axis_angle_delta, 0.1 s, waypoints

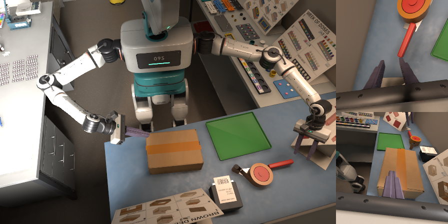R 423 -95 182, 1 82 -57, 100 -1 0, 0. L 578 640 114, 42 0 -91, -74 -58 -34, 45. Base. Camera 886 -28 1086, -54 5 -84, 11 99 -1

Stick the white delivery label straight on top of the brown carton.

right position: 0.1 0.1 -0.1
left position: 5.8 -1.9 1.6; rotation: -0.31 -0.79 0.53 16.7
base: 0.0 0.0 0.0
